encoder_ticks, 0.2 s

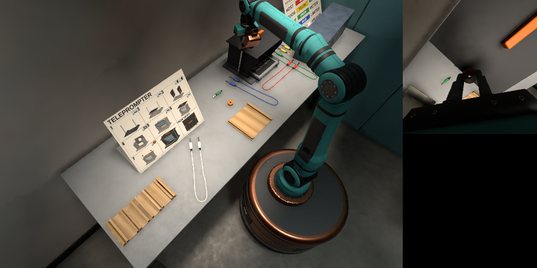R joints 29 3 91 0 86 -168, 614 -302 213, 0 0 -100, -66 -76 0, 29. Base. Camera 216 742 1058, 29 -46 -84, -85 -53 0
2375,2083,3081,2051,3026,139,29,0,0,2048

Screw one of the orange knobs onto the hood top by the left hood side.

2375,2083,3083,2051,3024,340,19,0,0,2048
